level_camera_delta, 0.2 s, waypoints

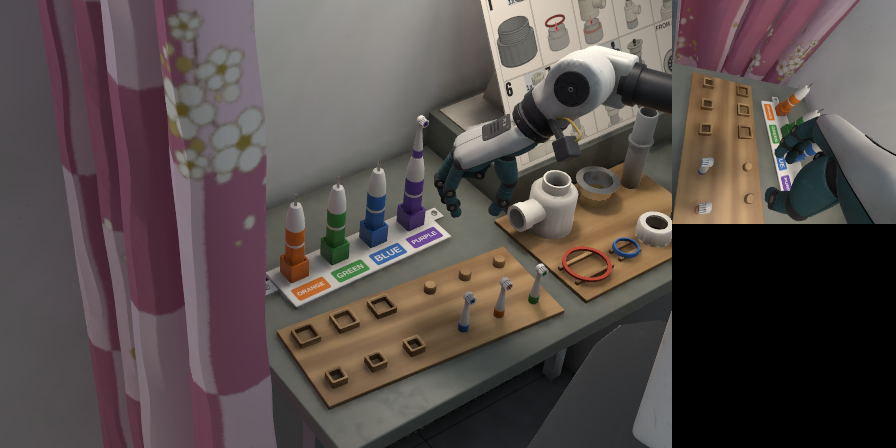R 220 958 1135, 0 100 1, -100 0 8, 36, tips 15 22 125, 24 72 126, 6 73 126, -10 40 66, -22 39 59. Base. Camera 1930, 2 66 75, 100 -4 0

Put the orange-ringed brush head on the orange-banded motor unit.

R513512489500495500495t500501500i500497499m500498500r500500499l501500500 B500500500
